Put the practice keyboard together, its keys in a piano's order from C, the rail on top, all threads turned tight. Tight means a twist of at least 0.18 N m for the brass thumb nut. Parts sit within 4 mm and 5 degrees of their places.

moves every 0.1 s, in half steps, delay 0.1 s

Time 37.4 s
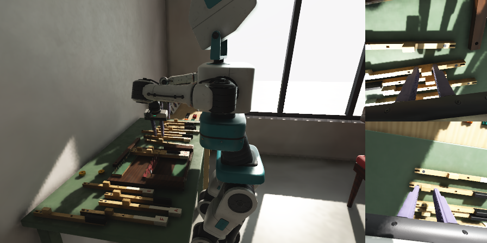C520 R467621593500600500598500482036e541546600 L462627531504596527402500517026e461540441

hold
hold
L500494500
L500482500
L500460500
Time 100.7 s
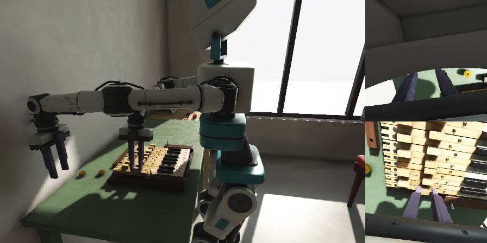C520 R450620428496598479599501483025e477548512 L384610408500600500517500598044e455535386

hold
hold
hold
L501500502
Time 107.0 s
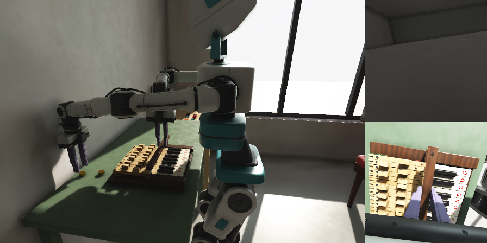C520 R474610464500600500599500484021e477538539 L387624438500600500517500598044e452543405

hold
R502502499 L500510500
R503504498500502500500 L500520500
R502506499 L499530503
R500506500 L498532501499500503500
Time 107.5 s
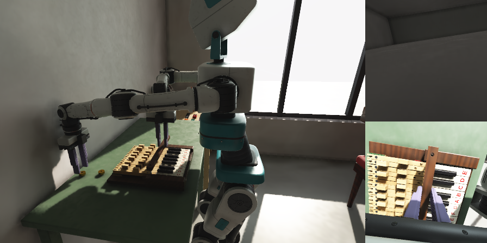C520 R475611464500600500599500483021e477538539 L387627438501600500517500598044e453544406

R500510500 L500526500
R500514500 L499516498500500500475
R500520500
R500524500 L501502502
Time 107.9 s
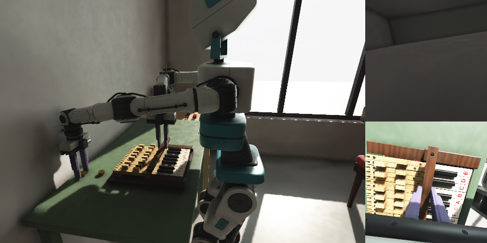C520 R475613464500600500599500483021e477540538 L386632438500600500518500598044e453548407

R500524500
R500522500
R500518500
R499512498500500500511
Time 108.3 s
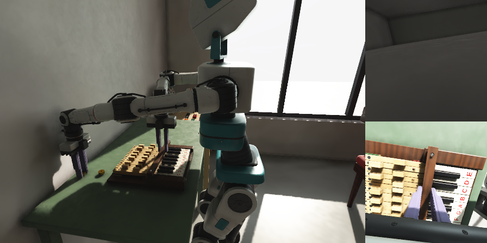C520 R475618464500600500599500483021e477542538 L387632438500600500518500598027e453548407

hold
R500502500
hold
hold
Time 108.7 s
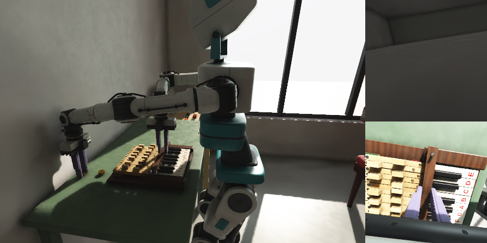C520 R475620464500600500599500483021e477543538 L387632438500600500518500598027e453548407

hold
L500496500
L500484500
L500468500500498500500
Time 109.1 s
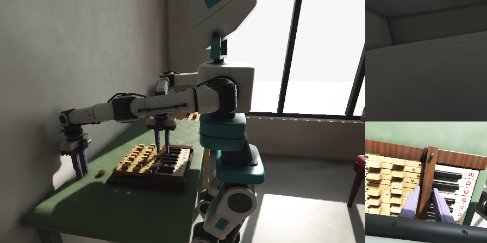C520 R475620464500600500599500483032e477543538 L387632438500600500518500598027e453548407

L504444502500496500500
R500498500 L514426507500492500500e496444469
R500486500 L533428517500480500500
R501470502 L553444525500468500500
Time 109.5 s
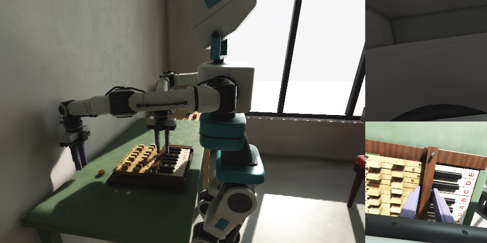C520 R474620464500600500599500483032e477543538 L388621439499600500514500599027e452540402

R498446508 L564460532502464499500
R496428519 L569472536501462497500
R495430547 L572482539501462497500
R492444575 L573488541501462497500
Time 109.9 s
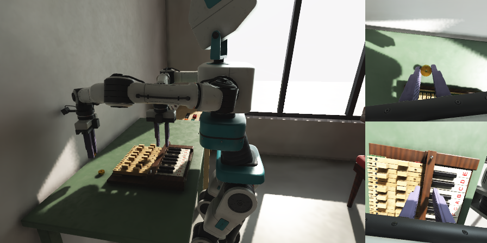C520 R474609466500600500598500483032e478537541 L401611445499600500489500599027e454530393

R490462593 L575492541502462499500
R489476599 L574496539500462500500
R490486600 L573498538499462498500
R489492603 L574500539501462497500
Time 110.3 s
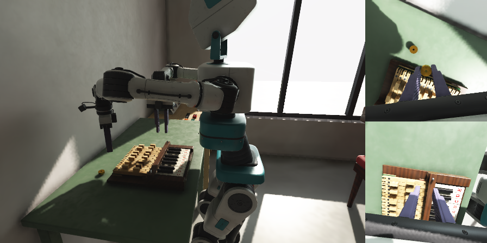C520 R472600484500600499599500483032e485533559 L417609454499600500461500592027e455526391

R489496603 L574500539502462499500
R489498603 L574498539502462499500
R489500603 L574500539502462499500e500482522
R489502603 L574500539500464500500e500480529
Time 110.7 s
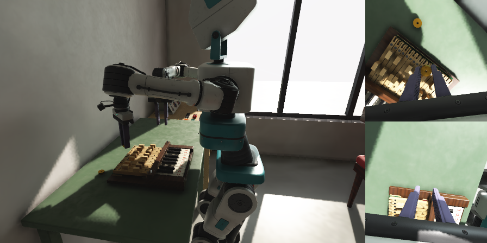C520 R470598507500600499599500483032e498534577 L433609462499600500437500577027e455523393

R489502603 L574500539500464500500e501480533
R488500602 L574500539501462497500
R488498602 L573500538501462497500
R488500602 L574500539500462500500
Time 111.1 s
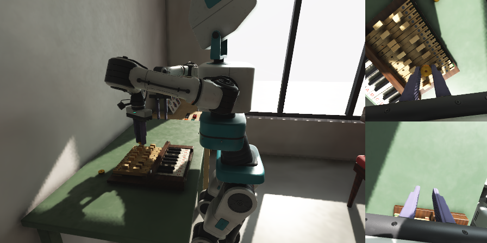C520 R468599529500600500599500483032e513535590 L450609471499600500418500557027e455519400

R490500598e557500527 L574500539500462500500
R491500588e547494519 L574500539502462499500
R493500562 L573502538502464499500
R496500537 L569504536500468500500
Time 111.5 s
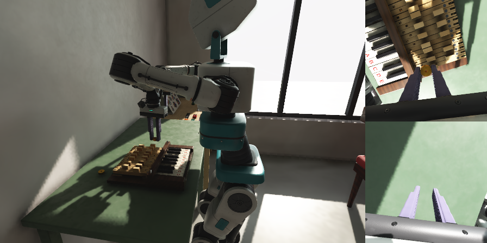C520 R466598551500600500599500483032e526535596 L466610479500600500405500532027e456516410

R498498518 L555504528500480500500
L535504520
L516502509
hold
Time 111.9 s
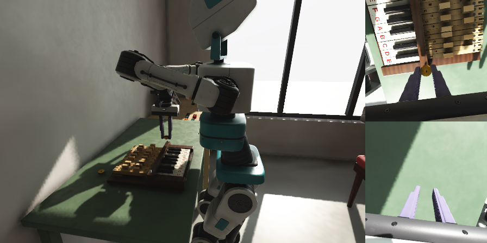C520 R466598556500600500599500483032e528535597 L478610485499600500401499517027e457515419

hold
L500500500
L500502500
L501506502
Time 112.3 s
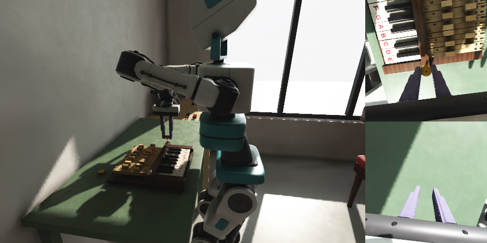C520 R466598556500600500599500483032e528535597 L478611486500600500401500517027e457515419

L501512502
L501514502
L500514500
L500512500
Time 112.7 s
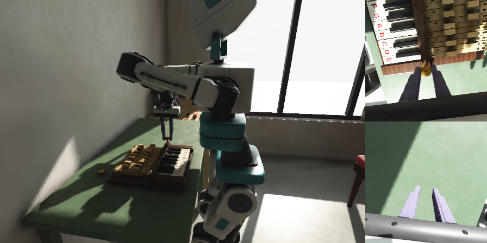C520 R466598556500600500599500483032e528535597 L479613486500600500401500517027e457516420

L500510500
L500510500
L500508500502500499513
L500504500501500497500
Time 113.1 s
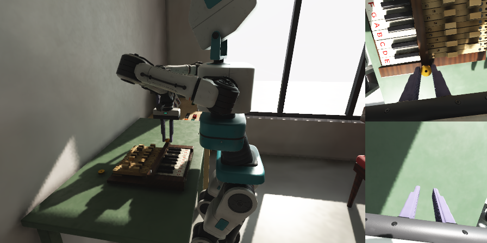C520 R465598556500600500599500483032e528535597 L479615486499600500401499517027e457517421

hold
hold
hold
hold
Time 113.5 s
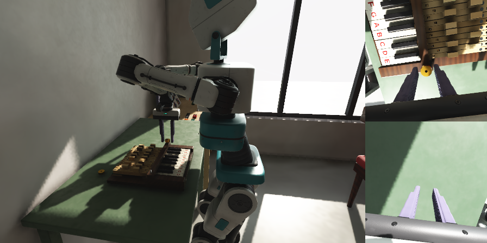C520 R466598556500600500599500483032e528535597 L479616486500600500401500517040e457518421

R500500500500500500512
R502500492500494500500
R504500478500486500500 L500496500500500500504
R508500461500476500500 L500486500
R510500450500468500500 L493472497
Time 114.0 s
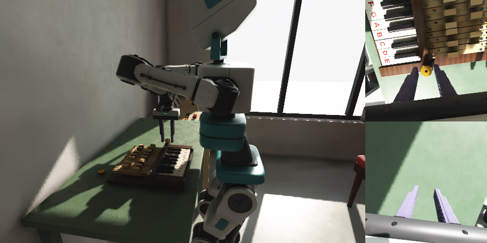C520 R466598553500600500599500488044e527535596 L479616486500600500401500517040e457518421

R510500443500464500500 L467466479
R510500443500462500500 L439466459
R510500443499462498500 L421476447e497488430
R512500442499464498500 L414486442
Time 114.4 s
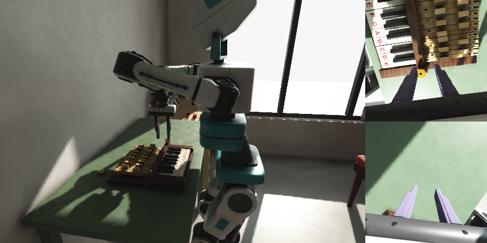C520 R468598542500600501599500514044e522535594 L472609482500600500401500517044e456515413

R512500442500464500500 L411492442
R510500443500462500500 L411496442
R511500445499462498500 L410498440
R511500445497464499500 L410500440
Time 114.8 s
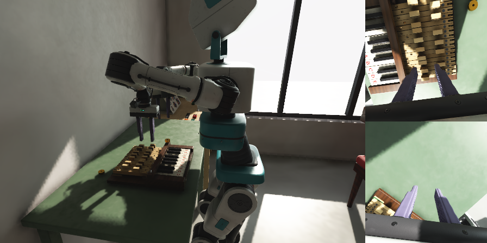C520 R470598529500600501591500541044e514535590 L452607469501600500401501517044e456516398

R510500443498464501500 L408502441
R510500443500464500500 L409502443
R510500443500464500500e461490466 L411504442
R510502443500462500500e462492465 L411510442e501514483
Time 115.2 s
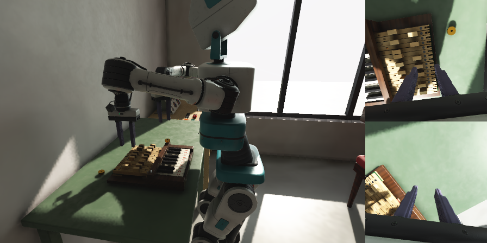C520 R473598517500600500576500565044e505535584 L432607456501600500401501517044e456519388

R513502443499462498500 L414522442e497514492
R513504443497464499500 L417534447
R510508443498464501500 L435558457
R510506443500464500500 L454570471
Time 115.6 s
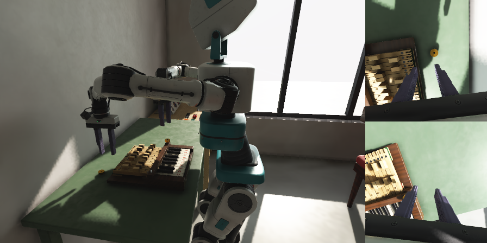C520 R475599504500600500555500584044e497534576 L414611444501600500401501517044e456524386

R511508445500464500500 L476560485
R511514447500464500500 L492540498499500503500
R510522450499464498500 L499520503
R509528456499468498500
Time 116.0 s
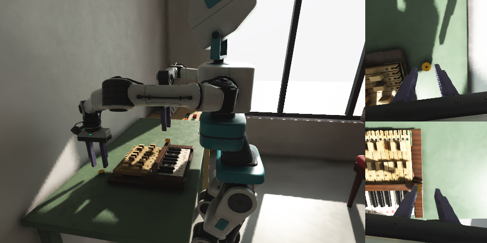C520 R477601492500600501530499595044e489535566 L407624440501600500401501517044e455532387

R504528473498480501500
R503524491
R502514499
hold
